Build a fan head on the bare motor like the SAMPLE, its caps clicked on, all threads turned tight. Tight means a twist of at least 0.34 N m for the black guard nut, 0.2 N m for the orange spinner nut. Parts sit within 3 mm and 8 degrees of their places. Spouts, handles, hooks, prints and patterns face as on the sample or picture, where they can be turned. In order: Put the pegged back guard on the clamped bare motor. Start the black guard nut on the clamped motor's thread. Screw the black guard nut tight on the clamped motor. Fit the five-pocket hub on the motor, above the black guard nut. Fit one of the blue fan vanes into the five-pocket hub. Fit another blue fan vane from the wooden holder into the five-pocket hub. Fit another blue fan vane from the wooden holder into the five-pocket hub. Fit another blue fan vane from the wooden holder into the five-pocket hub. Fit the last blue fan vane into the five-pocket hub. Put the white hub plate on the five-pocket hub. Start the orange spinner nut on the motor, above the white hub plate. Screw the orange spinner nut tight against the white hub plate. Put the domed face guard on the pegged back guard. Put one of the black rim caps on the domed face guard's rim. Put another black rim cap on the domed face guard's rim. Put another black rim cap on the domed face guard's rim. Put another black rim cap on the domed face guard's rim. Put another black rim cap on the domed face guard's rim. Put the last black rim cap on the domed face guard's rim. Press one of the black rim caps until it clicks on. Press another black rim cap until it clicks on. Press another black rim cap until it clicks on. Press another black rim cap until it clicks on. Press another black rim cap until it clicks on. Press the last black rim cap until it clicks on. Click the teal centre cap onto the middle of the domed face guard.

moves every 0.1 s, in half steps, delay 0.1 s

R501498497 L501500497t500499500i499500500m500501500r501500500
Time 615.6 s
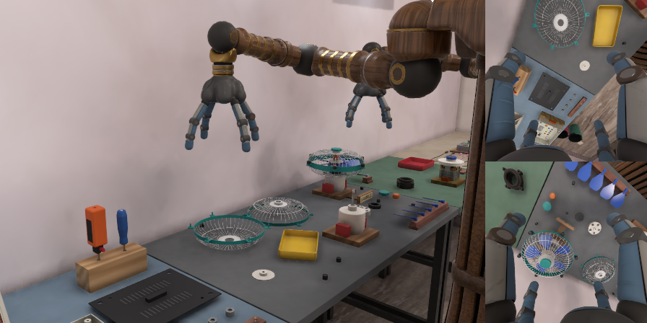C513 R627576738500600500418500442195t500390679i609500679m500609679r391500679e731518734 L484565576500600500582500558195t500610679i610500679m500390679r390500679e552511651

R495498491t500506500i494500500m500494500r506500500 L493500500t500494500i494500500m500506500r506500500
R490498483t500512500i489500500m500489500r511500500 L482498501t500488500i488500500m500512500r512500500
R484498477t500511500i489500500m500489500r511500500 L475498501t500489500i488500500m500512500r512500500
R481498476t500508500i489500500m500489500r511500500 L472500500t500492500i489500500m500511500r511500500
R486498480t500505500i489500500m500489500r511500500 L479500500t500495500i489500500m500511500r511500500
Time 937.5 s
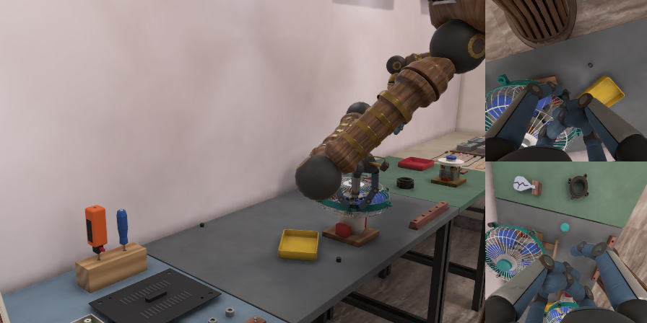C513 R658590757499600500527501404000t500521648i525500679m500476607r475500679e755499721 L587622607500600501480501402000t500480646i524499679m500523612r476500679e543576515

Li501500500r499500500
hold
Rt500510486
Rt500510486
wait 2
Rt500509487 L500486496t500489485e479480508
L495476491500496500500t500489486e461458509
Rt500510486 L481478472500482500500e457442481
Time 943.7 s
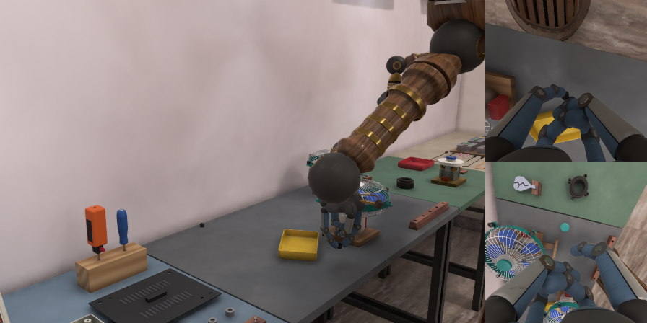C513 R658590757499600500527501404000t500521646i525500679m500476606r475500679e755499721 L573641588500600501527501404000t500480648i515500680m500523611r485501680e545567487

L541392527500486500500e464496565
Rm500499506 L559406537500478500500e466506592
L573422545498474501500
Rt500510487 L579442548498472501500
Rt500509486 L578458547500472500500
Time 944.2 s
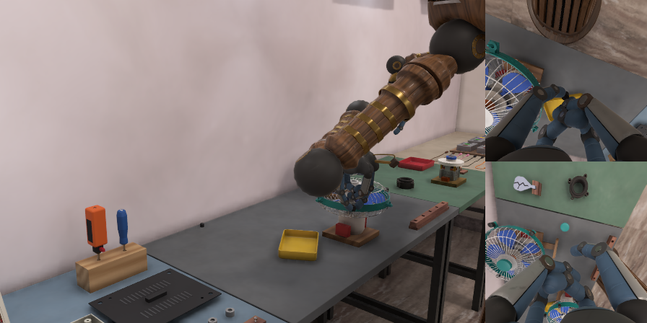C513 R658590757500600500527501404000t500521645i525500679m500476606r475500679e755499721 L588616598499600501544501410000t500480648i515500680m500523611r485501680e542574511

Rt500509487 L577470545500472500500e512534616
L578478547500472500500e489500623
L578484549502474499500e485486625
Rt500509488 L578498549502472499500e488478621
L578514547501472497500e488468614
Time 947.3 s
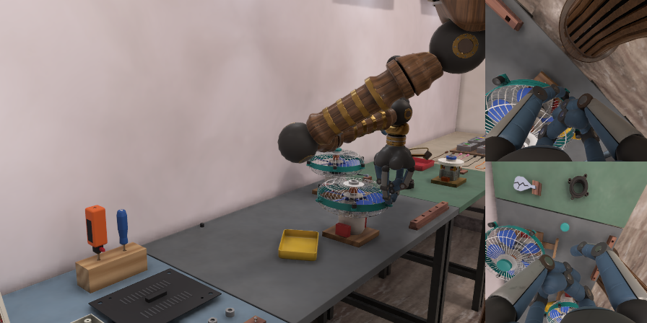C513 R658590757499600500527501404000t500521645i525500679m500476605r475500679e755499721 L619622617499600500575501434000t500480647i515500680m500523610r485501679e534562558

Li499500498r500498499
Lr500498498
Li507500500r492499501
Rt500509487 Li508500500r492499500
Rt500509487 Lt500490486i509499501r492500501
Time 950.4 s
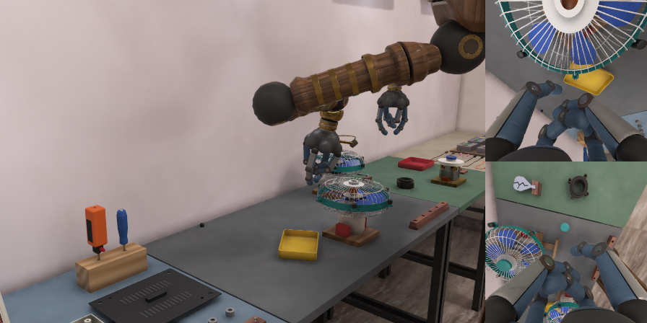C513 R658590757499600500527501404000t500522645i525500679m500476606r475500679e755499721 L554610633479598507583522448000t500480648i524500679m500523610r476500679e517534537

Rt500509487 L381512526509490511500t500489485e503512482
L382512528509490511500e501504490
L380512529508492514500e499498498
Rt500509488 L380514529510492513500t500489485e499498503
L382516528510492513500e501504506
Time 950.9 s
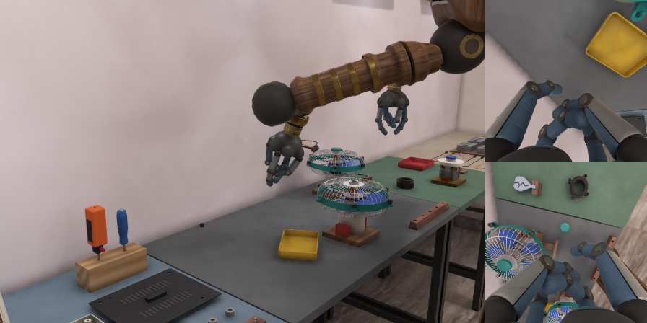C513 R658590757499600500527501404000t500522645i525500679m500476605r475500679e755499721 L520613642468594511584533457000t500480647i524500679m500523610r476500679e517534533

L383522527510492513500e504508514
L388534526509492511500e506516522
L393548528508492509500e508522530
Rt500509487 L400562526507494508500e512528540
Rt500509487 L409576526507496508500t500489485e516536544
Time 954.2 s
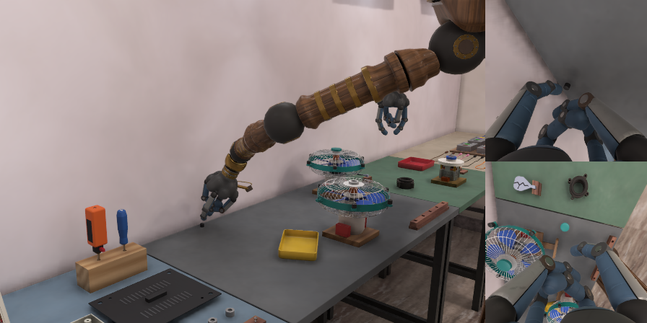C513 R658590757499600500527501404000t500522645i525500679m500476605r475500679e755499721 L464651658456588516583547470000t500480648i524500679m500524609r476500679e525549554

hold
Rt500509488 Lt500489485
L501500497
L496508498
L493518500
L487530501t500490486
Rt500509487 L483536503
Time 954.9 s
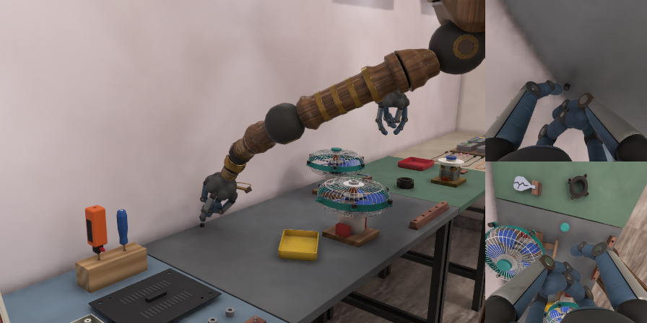C513 R658590757499600500527501404000t500522645i525500679m500476605r475500679e755499721 L463653658456588516583547470000t500480648i524500679m500524609r476500679e526550555

Rt500509487 L487528501t500489485
L491516501
L496506498
Rt500509488 Lt500489485
hold
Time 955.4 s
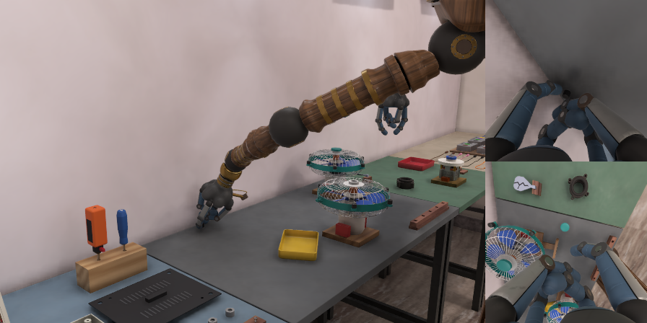C513 R658590757499600500527501404000t500522645i525500679m500476605r475500679e755499721 L460659659456588516583547470000t500480647i524500679m500523610r476500679e529553560

hold
L501500497i492500500r508500500
Lt500490486
Rt500509487 Li492500500r508500500
Rt500509487 Li493500499r506500499
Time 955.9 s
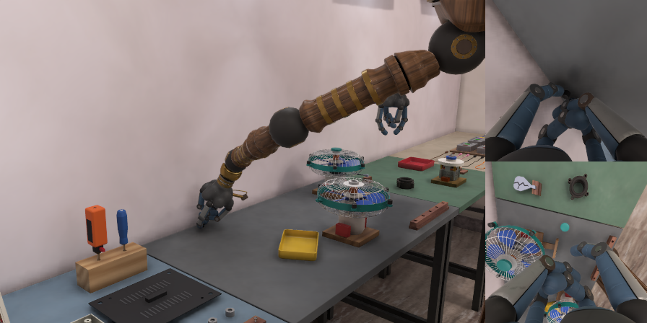C513 R658590757499600500527501404000t500522645i525500679m500476605r475500679e755499721 L460660659456588516583547470000t500480648i518500680m500524609r482500679e529553560

Lt500489485i496500499r503500499
Li496501498r504500499
Rt500509488 Lt500490485i495501497r505500498
Lt500490486i495501496r506500497
L501498497i494500496r507500496
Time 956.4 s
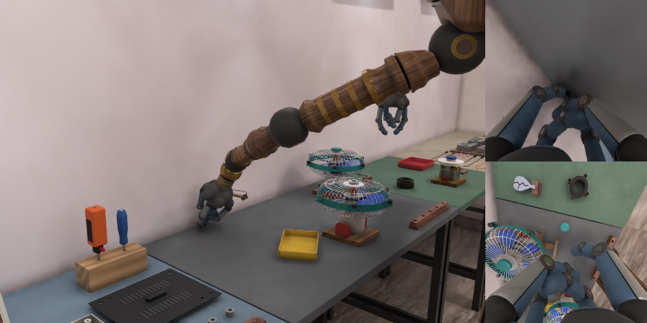C513 R658590757499600500527501404000t500522646i525500679m500476605r475500679e755499721 L460660659456588516583547470000t500479646i515500679m500523610r484500680e529553560

Lt500490485r508500495
Lt500490486r509501495
Rt500509487
Rt500509487 L501496497
L501490497
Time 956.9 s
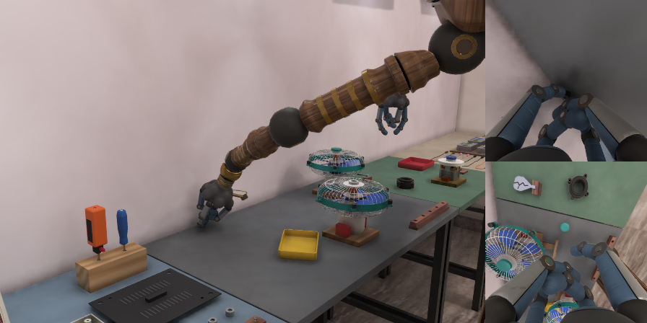C513 R658590757499600500527501404000t500522645i525500679m500476605r475500679e755499721 L460659659456588516583547470000t500480646i516500679m500523610r485501679e529553560

L504482495500502500500e495486503
Rt500509488 L524468490495512499500
L545456483488526495500
L568450474482544490500
L586450468477560485500e468452449
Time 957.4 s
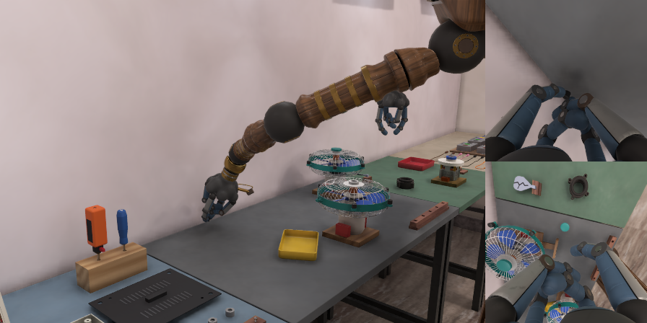C513 R658590757499600500527500404000t500522646i525500679m500476604r475500679e755499721 L467652657459590517579544456000t500479646i516500679m500523609r485501679e526549554

L592450467476566484500e470446457
Rt500509487 L592454467478568483500e475450466
Rt500509487 L590456468481568483500e480452470
L590456468485568483500e484458472
L590458468488568484500e488464472
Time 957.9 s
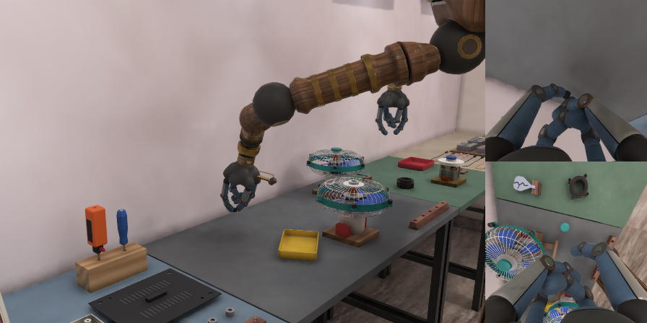C513 R658590757499600500527500404000t500522645i525500679m500476605r475500679e755499721 L495639648485597517535522409000t500479646i516500679m500523609r485501679e517533538

Rt500509488 L590458468493570483500e490468471
L591458470496570481500e492474475
L590458468499570482500e495482475
L590458468502570483500e497486472
L590458468506570483500e498490473
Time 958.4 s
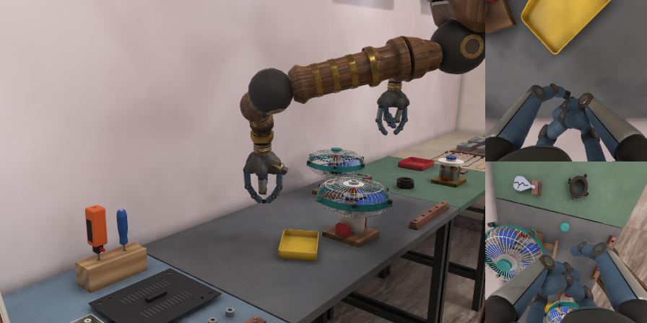C513 R658590757499600500527500404000t500522646i525500679m500476605r475500679e755499721 L518629640507598517481518404000t500480647i516500679m500524609r485501679e515527530

Rt500509487 L589458471510568482500e501496469
Rt500509487 L591458470513568483500e503504473
L591460470516568484500e505512474
L592464471520568483500e506518475
Rt500509488 L589470473523564484500e508524479
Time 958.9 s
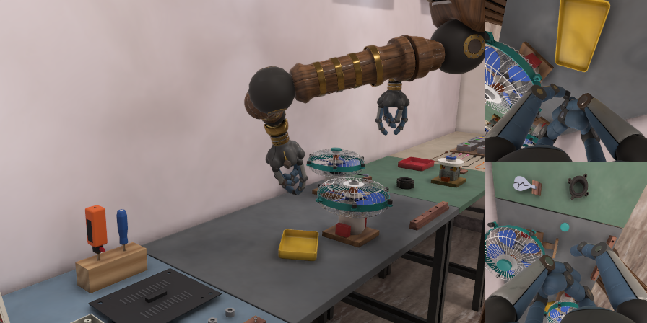C513 R658590757499600500527500404000t500522645i525500679m500476605r475500679e755499721 L543618633530594516431533436000t500479646i516500679m500523609r485501679e515525521

Rm500499506 L581480476521558485500
L560494483515540489500
L540506493510522494500
L519506496505510497500
Rt500509487 L507500496501504497500
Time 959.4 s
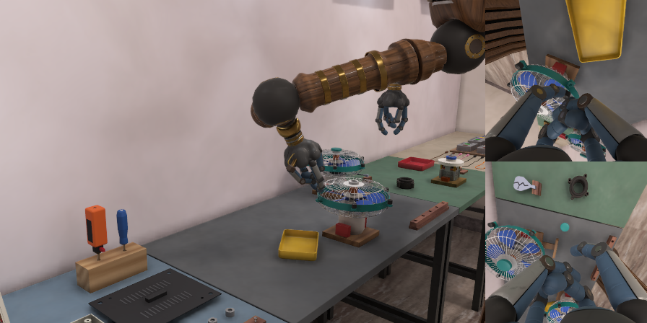C513 R658590757499600500527501404000t500522645i525500679m500476605r475500679e755499721 L560615629545588515416547472000t500480645i516500679m500523609r485501679e517532516

Rt500509487 L501498497
hold
hold
Rt500509488
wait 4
Rt500509487
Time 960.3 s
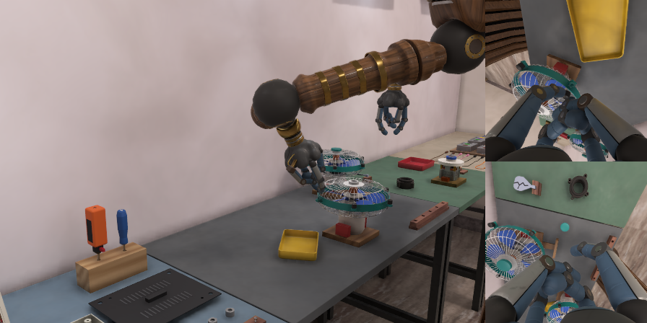C513 R658590757499600500527501404000t500522645i525500679m500476605r475500679e755499721 L560615629545588515417548472000t500479646i516500679m500523609r485501679e517532516

Rt500509487
hold
L499504498
Rt500509488 L499514498
L499520498
L499520498
L502518499
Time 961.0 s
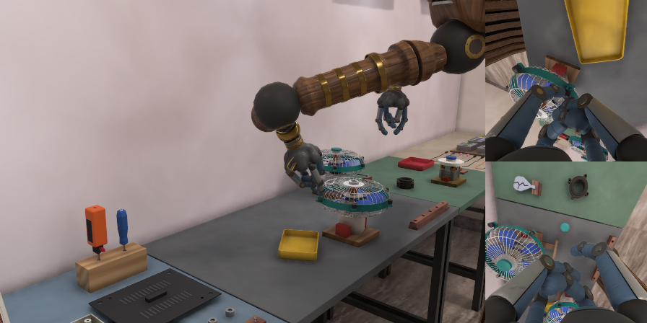C513 R658590757499600500527501404000t500522646i525500679m500476604r475500679e755499721 L560619629545588514417548472000t500479645i516500679m500523609r485501679e518534517

L501516497e500502507
Rt500509487 L501512497e499500505
Rt500509487
hold
hold
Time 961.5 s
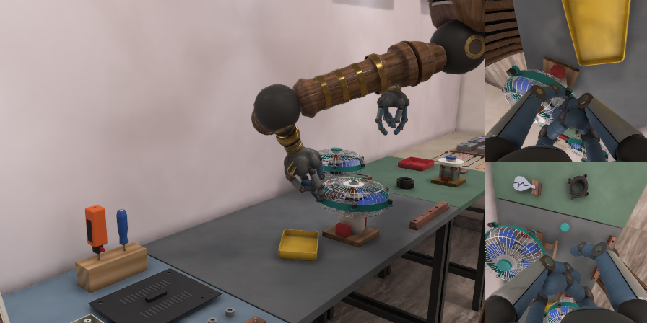C513 R658590757499600500527501404000t500522645i525500679m500476604r475500679e755499721 L560622629545588515417548472000t500480646i516500679m500523609r486501678e518535517

Rt500509488
Li508500500r492500500
Lt500490486
Li508500500r492500500
Lt500490486i507500501r491500501
Rt500509487 Li503500501r495500501
Rt500509487 Li501500500r498499501
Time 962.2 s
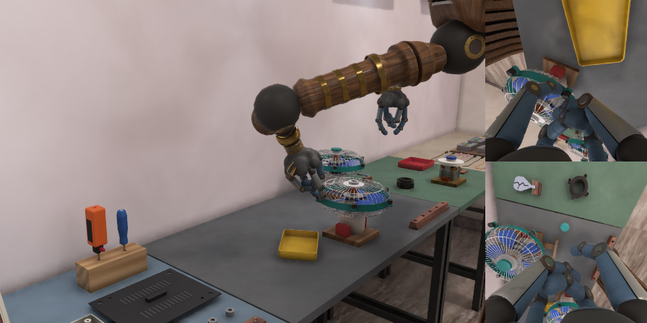C513 R658590757499600500527501404000t500522645i525500679m500476605r475500679e755499721 L560622629545588515417548472000t500479646i525500679m500524609r477501678e518535517

Lt500490486i499500500
Lt500490487
Rt500509488 Lr501500500
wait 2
L497488495503506505500t500526523m500461566
L494476494504516511500t500541531m500459566
Rt500509487 L495468496507530524500t500535524m500459558
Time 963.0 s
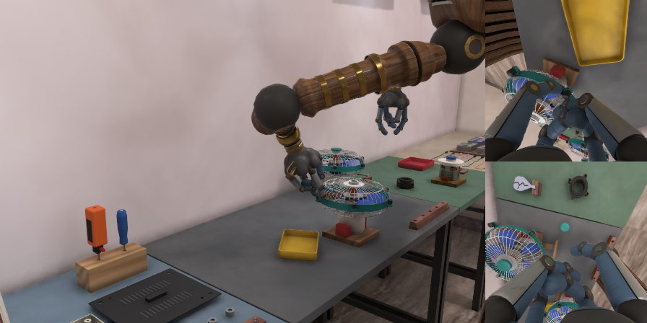C513 R658590757499600500527501404000t500522645i525500679m500476605r475500679e755499721 L560621629544588515415547474000t500485653i525500679m500524616r475500679e518534517

Rt500509487 L502466499508546533500t500518508m500463532
L506470499504554539500m500480512e480432561
L509474499503558540500t500504501e483426573
Rt500509488 L510478501500556539500t500502500
L510482501497552534500
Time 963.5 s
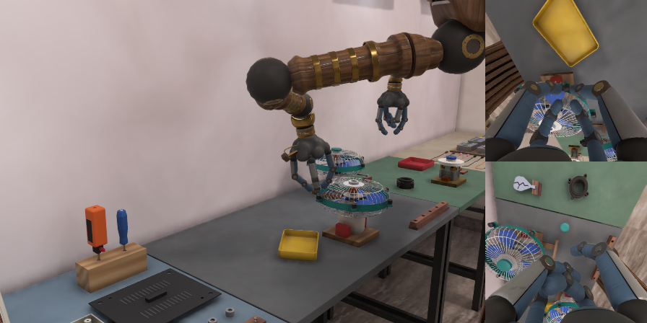C513 R658590757499600500527501404000t500522645i525500679m500476604r475500679e755499721 L559614628520598506403519515028t500524679i525500679m500477678r475500679e513518528

L507486500495538524500
L503490498495524515500
L502496496498512508500
Rt500509487 L500498496
Rt500509487
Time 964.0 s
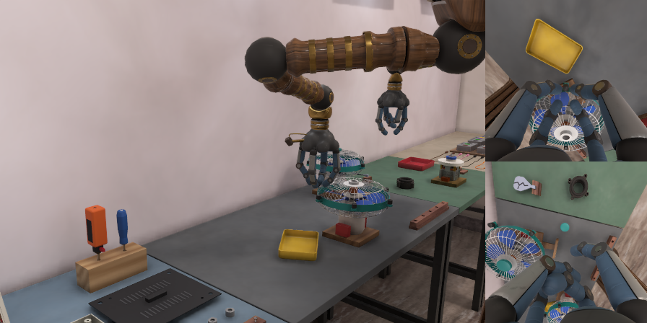C513 R658590757499600500527501404000t500522645i525500679m500476605r475500679e755499721 L560611629500600499411500545030t500525679i525500679m500476679r475500679e513509541

hold
Lt500490501i492500500m500508500r508500500
Rt500509488 Lt500489501
Lt500489501i492500500m500508500r508500500
Lt500492499i492500499m500508499r508500499
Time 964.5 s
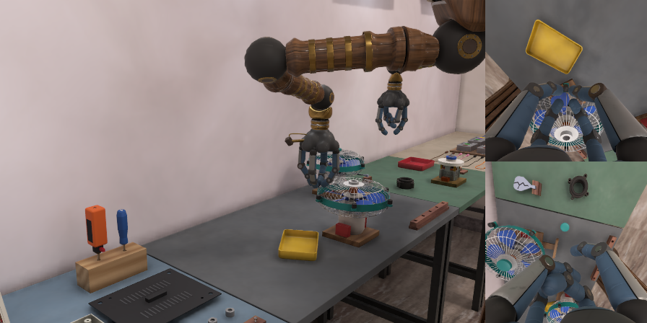C513 R658590757499600500527501404000t500522646i525500679m500476604r475500679e755499721 L560611629500600500411500545015t500516680i519500679m500482679r481500680e513509541

Li492500499m500508499r508500499
Rt500509487 Li491500498r508500498
Rt500509487 Lm500503500
Rt500509487
hold
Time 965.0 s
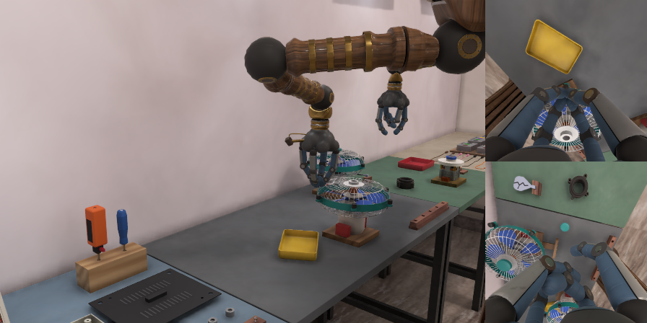C513 R658590757499600500527501404000t500522645i525500679m500476604r475500679e755499721 L560611629500600500411500545003t500511680i512500680m500488680r487500680e513509541

hold
Rt500509488m500499506 L505512497
L508524498
L505528497
L502528496
Rt500509487 L502526496
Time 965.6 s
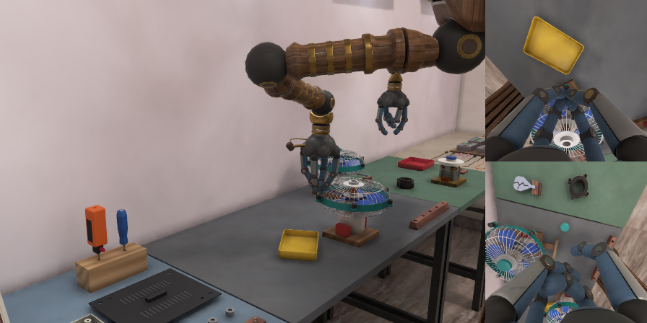C513 R658590757499600500527501404000t500522646i525500679m500476604r475500679e755499721 L561616629500600499411500545003t500511680i512500680m500488680r487500680e513512542

Rt500509487 L501524497e502512508
L500522496e501508506
L500522493
L500528493m500503499r508499496
Rt500508488 L499532491t500497498m500504499r511498494
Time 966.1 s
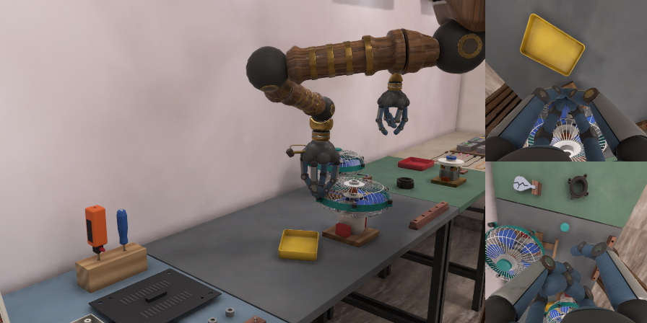C513 R658590756499600500527501404000t500522645i525500679m500476604r475500679e755499721 L561620629500600500411500545003t500511680i512501680m500489679r488501679e513514543

L499534491t500496497i493499496m500505499r514497492
Lt500494497i489498494m499505499r514496493
Lt500492496i486497491m499505499r514495493
Lt500490496i483496490m498505499r514493493
Rt500509487 L499530491
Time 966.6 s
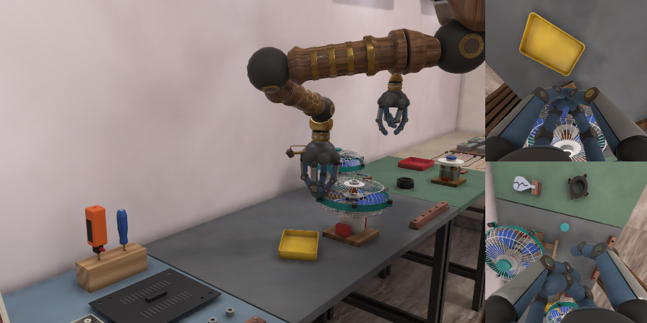C513 R658590756499600500527501404000t500522644i525500679m500476604r475500679e755499721 L561620629501600501411500545002t500511679i512501679m500490679r489501679e513515542

L500514496t500498499i496499498m499500499r505498497
L501498497t500498498i496500498m499501498r508498495
Rt500508488 L501484497r511499493
Rt500508489 L504470495500502500500t500498499m500505497r511499494
L519458482500510500500t500499500m500504499r506500497
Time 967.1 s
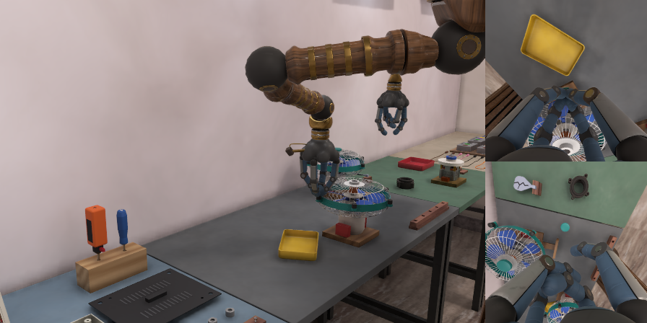C513 R658590757500600500527500404000t500522645i525500679m500476604r475500679e755499721 L561617629501600500411501545004t500511679i512500679m500488679r489499679e513513542

L535454465500520500500m500503499r504500498
L554462450500532500500e498464497
L569474436500540500500r504500498
Rt500509487 L576488432500544500500
L573500431497544499500m500502499
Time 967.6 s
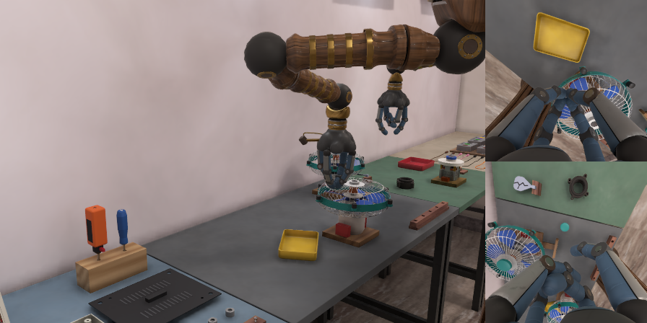C513 R658590757499600500527501404000t500522644i525500679m500476604r475500679e755499721 L576608615500600500429500570004t500511680i512500679m500488680r488500679e512505540

L562522443497536499500
Rt500508488 L546538459499526498500
Rt500508489 L525540476499514498500
L509532488
L501526495
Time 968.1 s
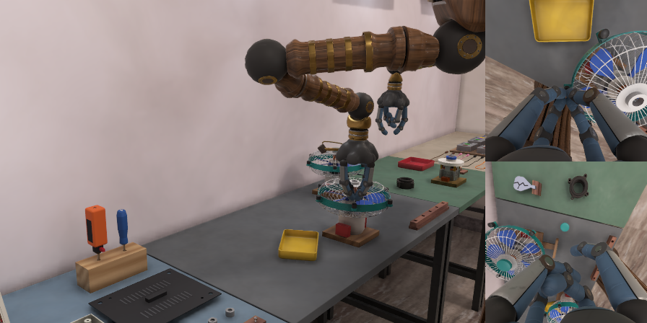C513 R658590757499600500527501404000t500522645i525500679m500476603r475500679e755499721 L587616606500600499445501583004t500511680i512500679m500488680r488500679e513510542

L501522497500500500500
L500522496
Rt500509487 L500522496
L499526494t500498499r507501497
L498532492t500498499r510502496
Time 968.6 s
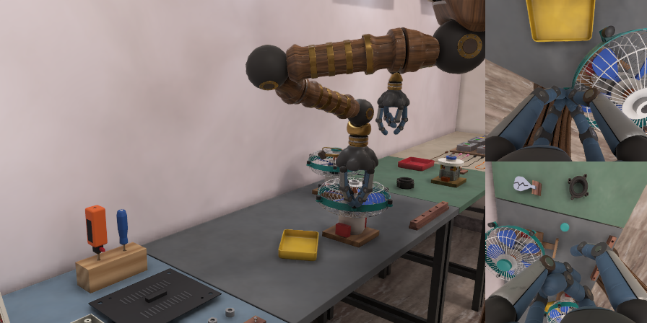C513 R658590757499600500527501404000t500522644i525500679m500476604r475500679e755499721 L587620606500600500445500584003t500510679i512499679m500487680r489499679e513513542

Rt500508488 L498532492m499505498r513503494
Rt500508489 Li492501497m499508497r513505494
Lt500498500i488502494m498511495r514506493
Li486502492m497513494r514507492
L496528493
L497514495
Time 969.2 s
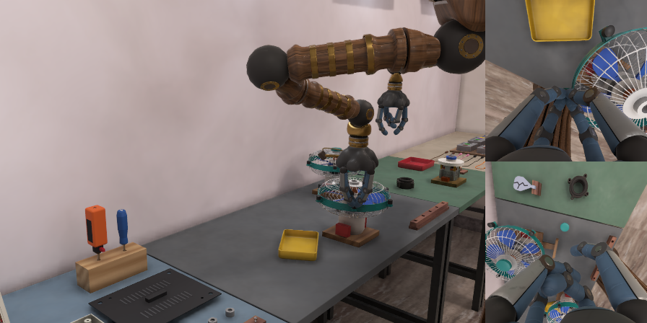C513 R658590756499600500527501404000t500522645i525500679m500476604r475500679e755499721 L587620606500600500445500584002t500510679i511500679m500488680r489500679e513513542

Rt500509487 L500496496t500499500i496500498m500502498r504501498
L501484497t500498499m500502498r507500496
L503472498500502500500t500497498r506500497
Rt500508488 L521460504500510500500t500498499m500502499r505500498
L544456511500520500500r504500498
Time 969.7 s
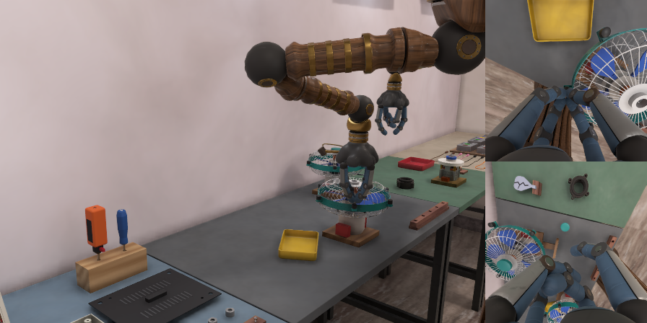C513 R658590757500600500527500404000t500522644i525500679m500476604r475500679e755499721 L587616606500600499446501584004t500511680i512500680m500488680r489500679e513511542

Rt500508488 L570464521500530500500
L589474529500540500500
L594486530500544500500
Rt500509488 L593500529500544500500e542508624
Rt500509488 L578522522500536500500
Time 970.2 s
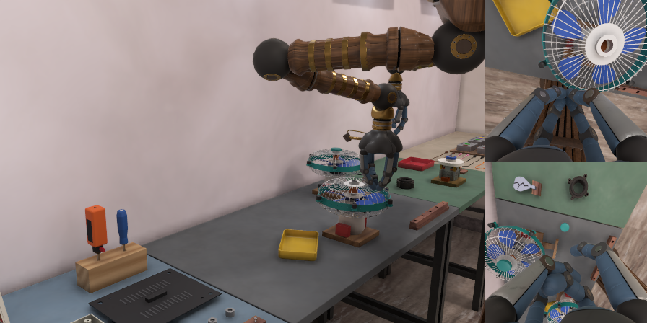C513 R658590757499600500527500404000t500522644i525500679m500476604r475500679e755499721 L608608614500600499477501597005t500511680i512500680m500487680r489500679e518509566

L556538513500526500500
L529540506501514497500
L511532498501506497500
Rt500508488 L501526497
L501522497
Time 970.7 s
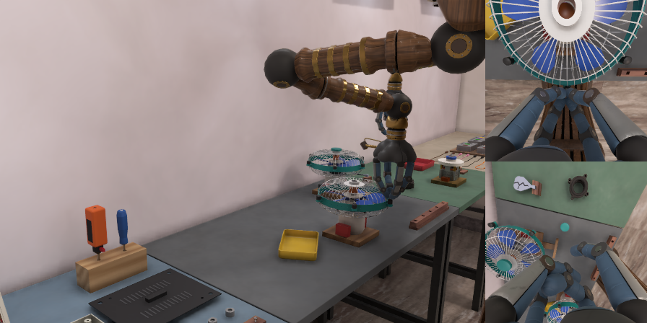C513 R658590756499600500527501404000t500522645i525500679m500476603r475500679e755499721 L619617617500600499495501600005t500511680i512500680m500487680r489500679e526515583

L501522497
L500522496t500498499
Rt500509488 L498528492t500498499i494501497r504501498
Rt500509488 L498532492i490502495
L498532492i487504493r505502497
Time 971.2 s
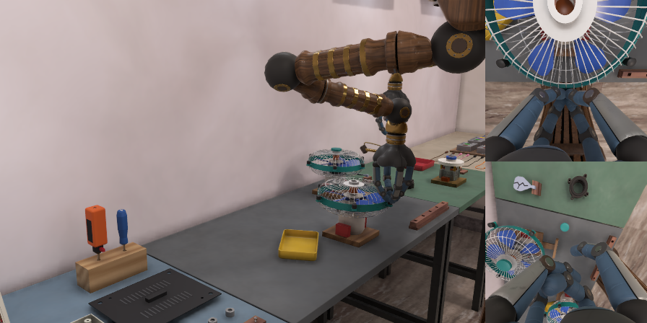C513 R658590757499600500527501404000t500522644i525500679m500476604r475500679e755499721 L619620617500600500495500600003t500509678i511498679m500486681r489498679e526518583

Li486506493r508504496
Lt500500501i487507493r511505494
Rt500508488 Li487509493r514507492
L498528492
L499514494
L501496495
L501484497i495501498r503500499
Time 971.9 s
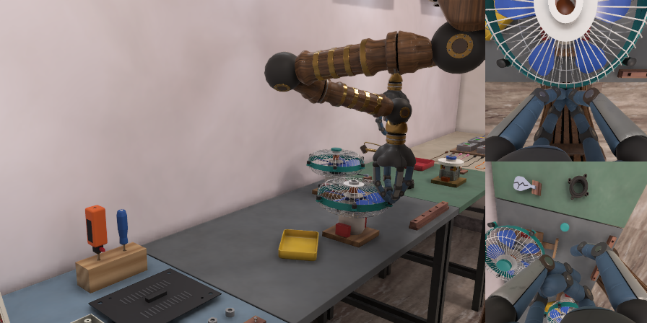C513 R658590757499600500527501404000t500522644i525500679m500476603r475500679e755499721 L619620617500600500495500600004t500511679i511500679m500487680r490500679e526517583

Rt500509488 L503472501t500498499i496499498
L506462518500508500500
L509458539500520500500i496500498r504500498
L514462568500532500500i496500498
Rt500508488 L519472588500540500500
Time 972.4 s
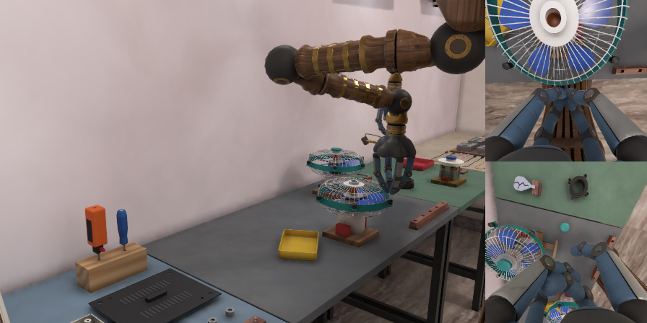C513 R658590756499600500527501404000t500523645i525500679m500476603r475500679e755499721 L620611623500600499505501600005t500512680i511500680m500487680r489500679e529509590

Rt500508488 L520486597500544500500
L518500594500544500500
L514522575502536499500e537502548
L511538554502526499500
Rt500508488 L506538526503514501500
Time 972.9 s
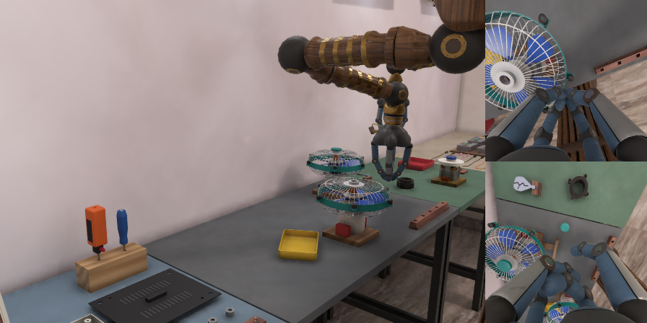C513 R658590757499600500527500404000t500522644i525500679m500476604r475500679e755499721 L625612648500600498541502591005t500512680i511500680m500487680r489500679e539507604

Rt500508488 L501530506504506500500
L501526497
L500524496
Rt500508489 L500524496
L499524494
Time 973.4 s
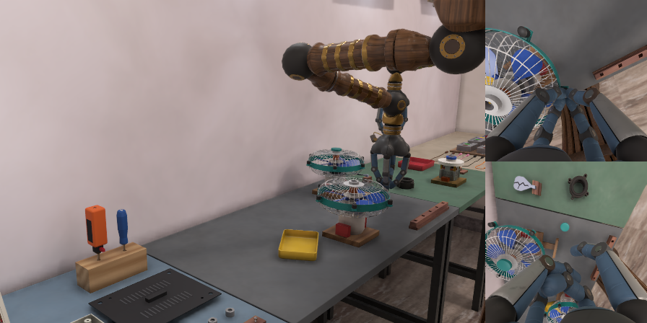C513 R658590756499600500527501404000t500522644i525500679m500476603r475500679e755499721 L626619650500600500545500589005t500511680i511500679m500487680r489500679e540512605

L498530492i493500496m500505498
L497534490i490500495m501507497
L497534490t500496498i487500493m502508496
Rt500508488 L498534492t500495497m503509496
Lt500493496i487499494m505510495
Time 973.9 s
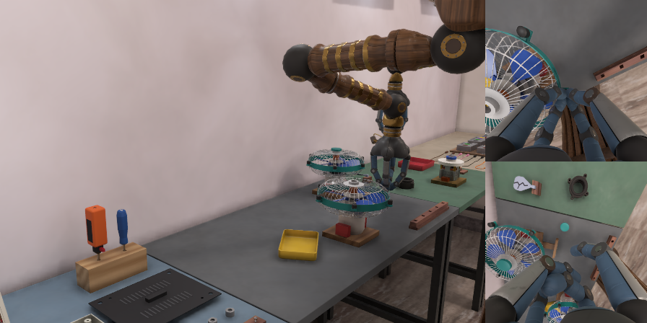C513 R658590756499600500527501404000t500522644i525500679m500476603r475500679e755499721 L626620650499600501545500589003t500512680i511500678m499489679r488501680e540512605

Lt500491495i488499495m506511494r507499496
Rt500492511i496500500m500508538r504500500 L499530491
Rt500455534i502500500m500543571r499500500 L501514495t500498499i496500498m502502499r504499498
Rt500446533i508500500m500547568r492500500 L501496497t500496499i494499497m503503499
Rt500459517i514500500m500550549r486500500 L501482497i491499496m504504498e501486502
